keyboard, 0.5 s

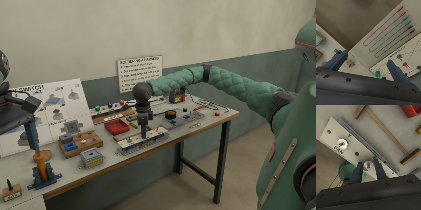R -70 482 850, 0 100 0, -3 0 100, 31. L -329 273 373, 0 100 0, -31 0 -95, 110. Base. Camera 535, 0 37 93, 100 1 0

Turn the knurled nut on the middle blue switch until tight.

R> r1 q16 x28
